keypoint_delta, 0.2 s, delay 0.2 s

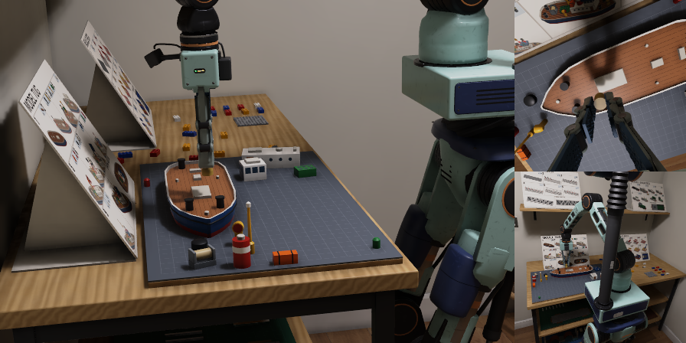R -103 379 1427, 0 100 0, -3 0 100, 18. Base. Camera 1321, -1 28 96, 100 4 0

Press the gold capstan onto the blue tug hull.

R501513421501499517498500480 B500500500
